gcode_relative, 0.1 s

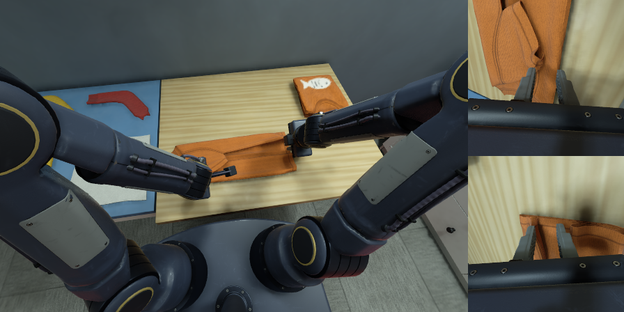R 413 -266 42, 45 -1 -89, -89 1 -45, 30. L 321 50 47, 43 0 -90, -90 0 -43, 30. Base. Camera 38 -10 655, 49 -7 -87, -15 -99 0

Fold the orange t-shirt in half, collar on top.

T1 G91 G1 X-1.3 Y-1.2 Z4.3 A0.0 B1.1 C0.0 S29.8
T2 G91 G1 X-0.8 Y0.8 Z3.6 A-0.1 B0.8 C0.0 S30.1
